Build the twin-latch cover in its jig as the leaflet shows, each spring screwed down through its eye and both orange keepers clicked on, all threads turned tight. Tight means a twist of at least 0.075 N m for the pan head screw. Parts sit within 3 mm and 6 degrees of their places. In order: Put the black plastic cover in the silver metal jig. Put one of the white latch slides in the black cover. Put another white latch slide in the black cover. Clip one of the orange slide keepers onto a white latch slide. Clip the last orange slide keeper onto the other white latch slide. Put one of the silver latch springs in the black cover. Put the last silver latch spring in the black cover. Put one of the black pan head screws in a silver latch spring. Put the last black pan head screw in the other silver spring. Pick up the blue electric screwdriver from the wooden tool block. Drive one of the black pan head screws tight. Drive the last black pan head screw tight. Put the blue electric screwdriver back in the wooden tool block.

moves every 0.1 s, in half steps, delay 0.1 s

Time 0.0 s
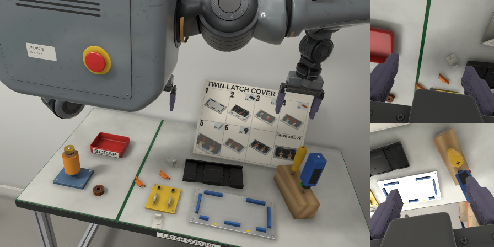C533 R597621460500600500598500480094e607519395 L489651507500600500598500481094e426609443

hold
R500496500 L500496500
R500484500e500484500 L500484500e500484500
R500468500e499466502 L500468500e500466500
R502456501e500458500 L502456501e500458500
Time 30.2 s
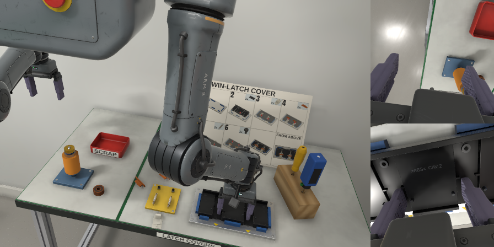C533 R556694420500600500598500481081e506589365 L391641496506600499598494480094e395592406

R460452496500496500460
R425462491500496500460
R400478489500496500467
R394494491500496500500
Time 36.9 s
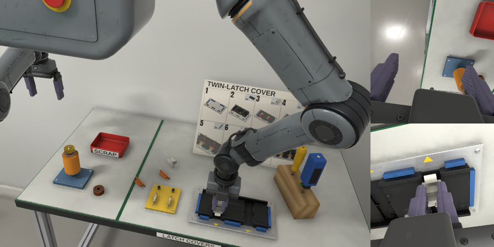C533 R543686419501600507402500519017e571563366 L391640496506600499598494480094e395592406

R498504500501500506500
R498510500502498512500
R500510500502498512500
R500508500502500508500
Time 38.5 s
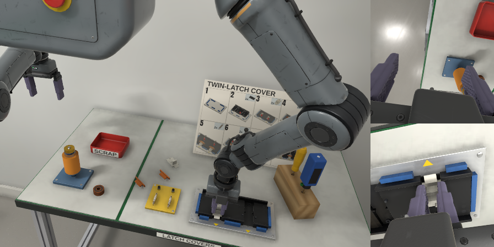C533 R542690419501600507402500519017e570564366 L391640496506600499598494480094e395592406

R500500500
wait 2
R499500496
R499500494
R498502490
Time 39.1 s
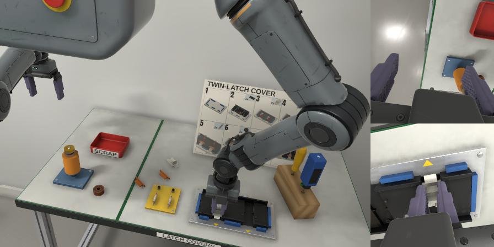C533 R542690418501600507402500519017e570565366 L391640496506600499598494480094e395592406

R498502490e496502489
R499502494498500500500e495504493
R500502498496500499500
R500502502494500499500
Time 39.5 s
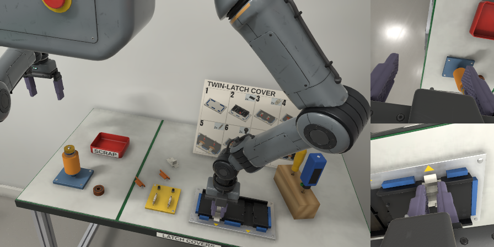C533 R542690416501600506402500519017e569565365 L391641496506600499598494480094e395593406

R498504502490502502500
hold
R500500502496500501500
R500500500
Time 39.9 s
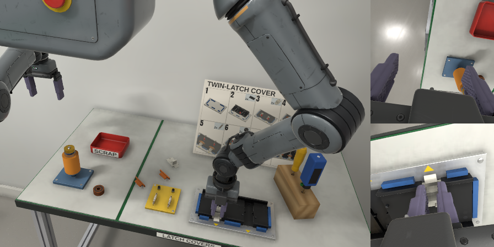C533 R542691417501600501402500519017e568567367 L391640496506600499598494480094e395592406

hold
hold
R500500500500500500513
hold
hold
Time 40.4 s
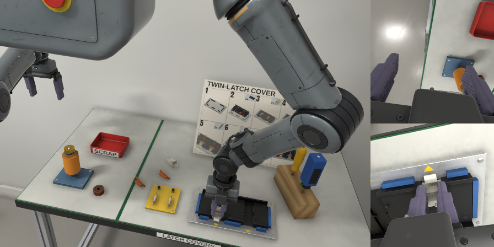C533 R542691417501600500402500519017e568567367 L391640496506600499598494480094e395592406

hold
hold
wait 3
R499480504500498500503
R493462514500494500500
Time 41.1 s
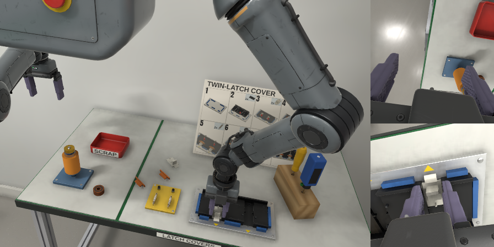C533 R542691417500600500402500519030e568567367 L391640496506600499598494480094e395592406

R476468544500482500500
R458484576500472500500
R445494593500470502500
R447498592500470500500
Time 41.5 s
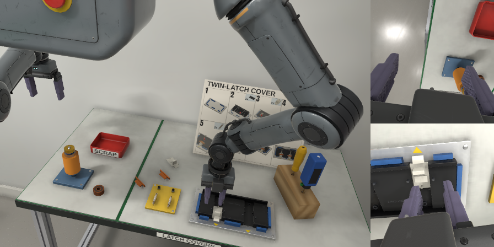C533 R537684426501600500400501506033e569568372 L391641496506600499598494480094e395592406

R451500589498470500500
R449500592498470500500
R449500594500472500500
R449500590500472500500e452528575
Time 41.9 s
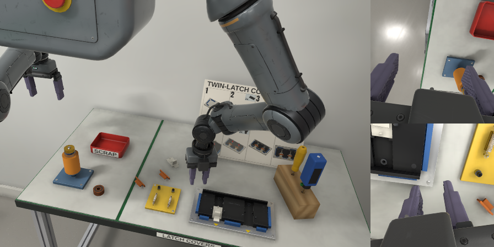C533 R526684447500600500401500483033e561577388 L391640496506600499598494480094e395592406

R449498590500470500500
R449500590500470500500
R453502589500470500500
R455506582500470500500
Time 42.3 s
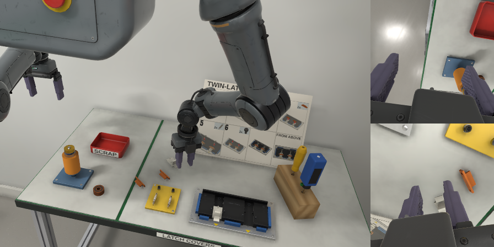C533 R514684467500600500408500461033e550582406 L391640496506600499598494480094e395592406

R467514560500476500500
R482520532500486500500
R494518511
R498512502
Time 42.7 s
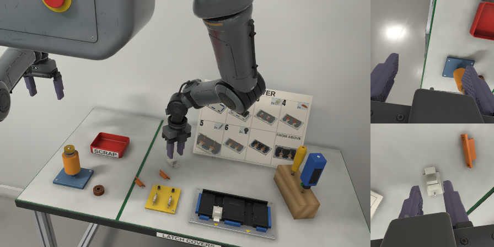C533 R507687480500600500416500446033e540581421 L391640496506600499598494480094e395592406

R500506500502500500500
hold
hold
hold
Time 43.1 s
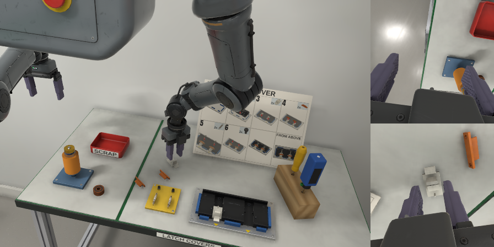C533 R507689481500600500416500445033e540581422 L391640496506600499598494480094e395592406

R502512498
R503524495
R501524496
R502520500
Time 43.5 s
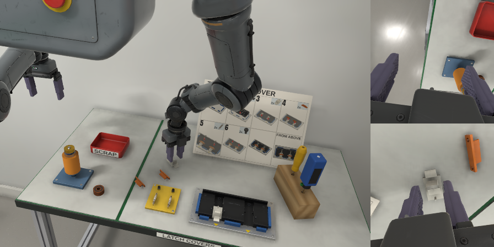C533 R507691481500600500416500445033e539581422 L391640496506600499598494480094e395592406

R500514500
R498508500
hold
hold
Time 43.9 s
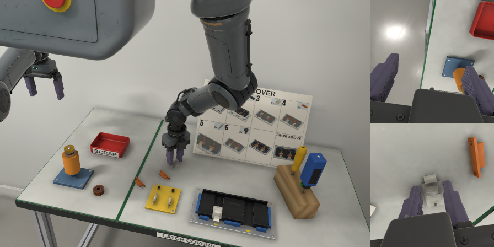C533 R507695480500600500416500445033e537582423 L391640496506600499598494480094e395592406

hold
R502500500500500500476
hold
R500500500
hold
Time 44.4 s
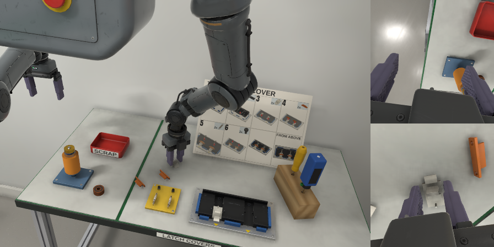C533 R507695480500600500416500445033e537582423 L391640496506600499598494480094e395592406

hold
hold
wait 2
R500478500500504500500
R505458495500508500500e527502472
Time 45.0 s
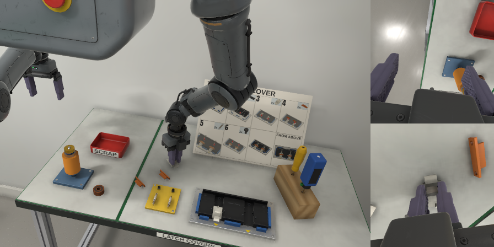C533 R507695480500600500416500445017e537582423 L391640496506600499598494480094e395592406

R525448473500516502500
R545450448500524502500
R560470433502526500500
R565490428502524500500
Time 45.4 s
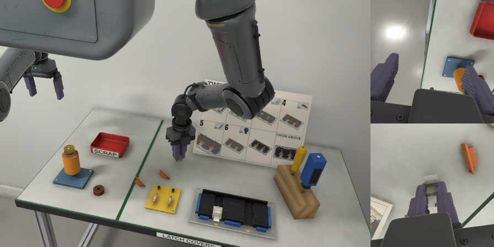C533 R510686477500600501412500453017e547582412 L391640496506600499598494480094e395592406

R566500424500522502500
R569502425500522502500e548478423
R569500425502522502500
R566500424502522500500
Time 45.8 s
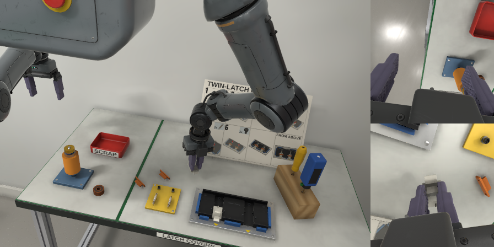C533 R525683461499600502405500470017e559578396 L391640496506600499598494480094e395592406

R567500425502522500500
R567500427502522502500
R567500425502522500500
R569500425502522500500
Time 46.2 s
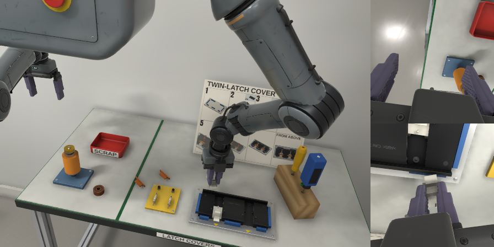C533 R540683444500600504401500487017e569569381 L391640496506600499598494480094e395592406

R567502425502522500500
R567502425502522500500e525456452
R565502428502522500500
R560504433502522500500
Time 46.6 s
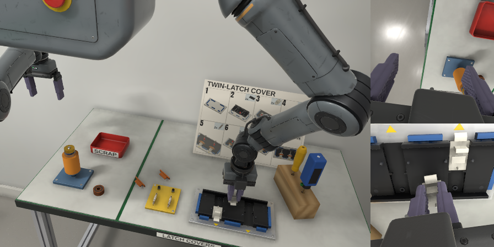C533 R557683425501600506400500506017e576559370 L391640496506600499598494480094e395592406

R544508455502516500500
R525514473502508500500
R508514488
R502510498
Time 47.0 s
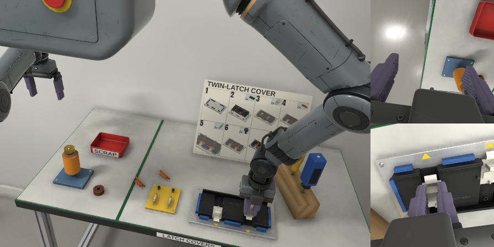C533 R567685414502600507402500518017e578554365 L391640496506600499598494480094e395592406

R500506500
R500502500
hold
hold
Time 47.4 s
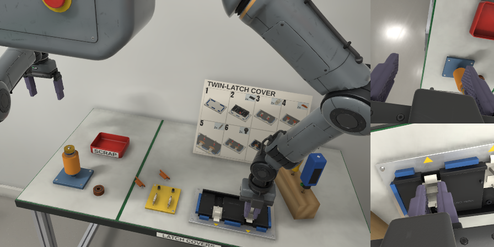C533 R567687414502600507402500518017e578555365 L391640496506600499598494480094e395592406

R500504500501500506500
R500510500502500512500
R500510500502500512500
R500508500502500508500
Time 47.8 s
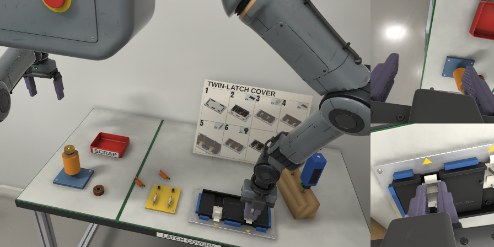C533 R567688414496600508402495518017e577556366 L391640496506600499598494480094e395592406

R502506498501500504500
R500504498
R500502500
hold
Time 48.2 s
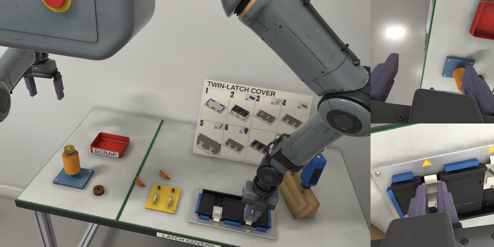C533 R567689414493599509402492518017e577556366 L391640496506600499598494480094e395592406

R502500500
R502502500500500498500
R502502500499500494500
R498502500498500492500
R498502500498500490500
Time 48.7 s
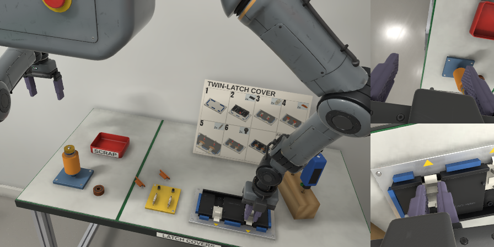C533 R567689414495600508402494518017e577557366 L391640496506600499598494480094e395592406

R498502500498500490500
R498500500499500494500
hold
hold
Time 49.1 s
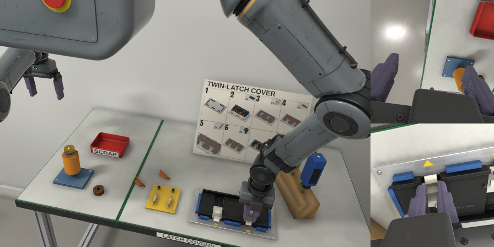C533 R567690414502600507402500518017e576558366 L391640496506600499598494480094e395592406

R499502496
R498502492
R498500490
R498500490
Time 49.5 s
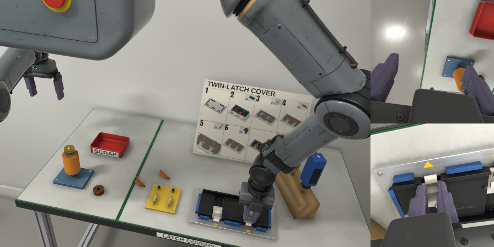C533 R567690413502600507402500519017e576557366 L391640496506600499598494480094e395592406

R499502494498500500500
R500502498496500501500
R500502502492500502500
R500504502490500502500
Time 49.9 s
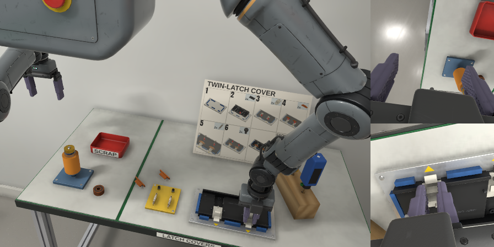C533 R566690412501600506402500518017e576557366 L391640496506600499598494480094e395592406

R500502502492500502500
R500502500
hold
hold
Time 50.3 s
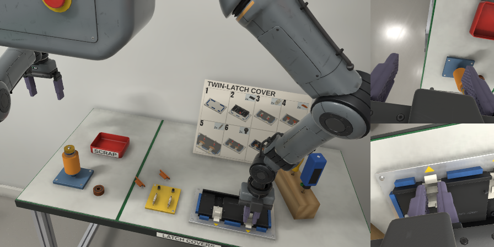C533 R567691412500600500402500518017e575559368 L391640496506600499598494480094e395592406

hold
R500500502500500500513
hold
hold
hold
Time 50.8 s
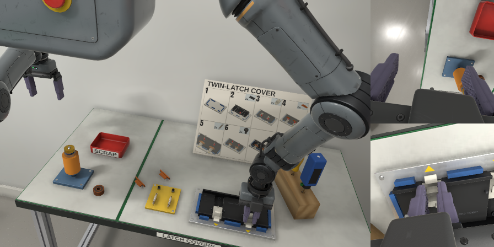C533 R567691412500600500402500518022e575559368 L391640496506600499598494480094e395592406

hold
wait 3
R496478501500502500490
R491460504500510500500
R475468519500530500500
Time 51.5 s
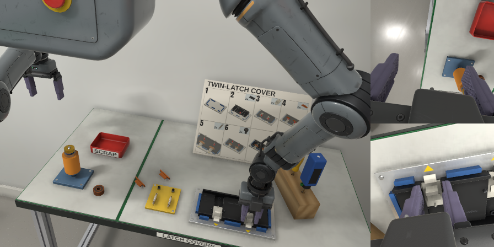C533 R566689412500600500402500519030e576558368 L391640496506600499598494480094e395592406

R448484537500550500500e476526491
R426494549498562500500
R419500555500568500500
R420500559500570500500
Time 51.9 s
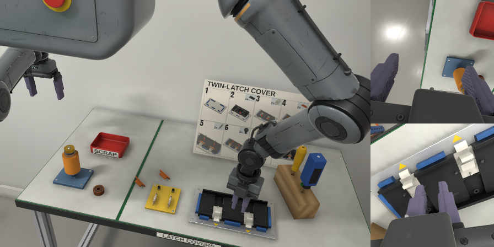C533 R556684419500600500414500551020e573562366 L391640496506600499598494480094e395592406

R418500559500570500500
R416500560500570500500
R416500558500570500500e416562511
R418500557500568500500e411558512
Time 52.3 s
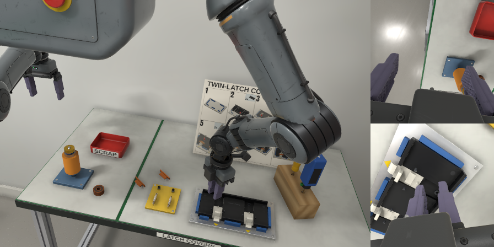C533 R538684432500600500453500588020e558575368 L391640496506600499598494480094e395592406

R416502558500568500500
R416500558500570500500
R418500559500570500500
R418500557500568498500
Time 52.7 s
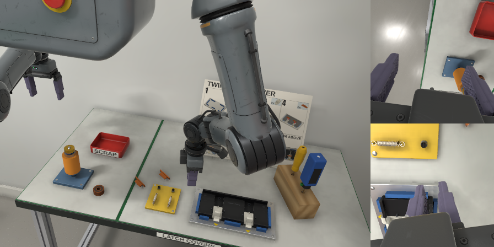C533 R519684445500600500505500600020e539586371 L391640496506600499598494480094e395593406

R418500557500568498500
R427504551502568500500
R439512543502564500500
R461520528500548500500
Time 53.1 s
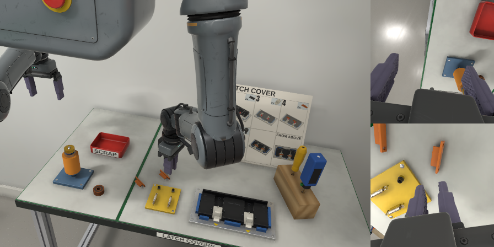C533 R501685458500600500555500583020e523592379 L391640496506600499598494480094e395593406

R477524517500532500500
R491522506502516500500
R496514503
R500506500
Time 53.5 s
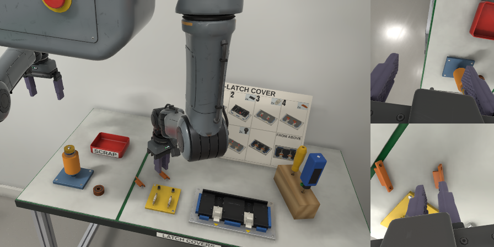C533 R495689462500600500576500565020e517593385 L391640496506600499598494480094e395593406

hold
hold
R504510499
R506520499
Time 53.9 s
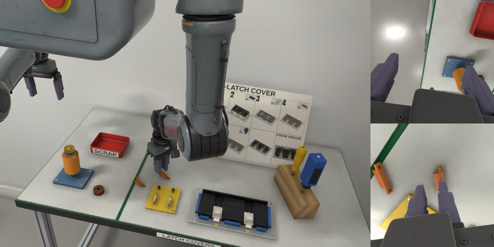C533 R495690462500600500576500565020e517593385 L391640496506600499598494480094e395593406

R502522500
R500520500
R500514500
R500508500
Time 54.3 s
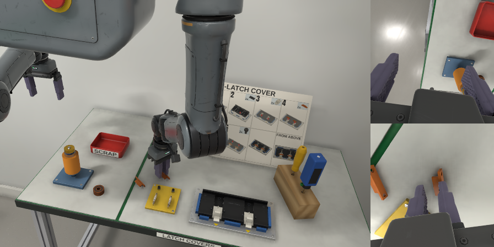C533 R496695462500600500576500566020e517593388 L391640496506600499598494480094e395593406

R502504502
R505504503
R505502505
R505502505498500500500
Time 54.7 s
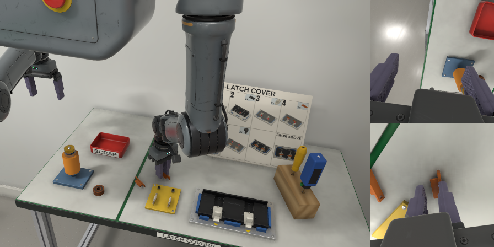C533 R497696463500600500576500566020e517593389 L391640496506600499598494480094e395592406

R509502506
R512502508
R512504508
R510504508
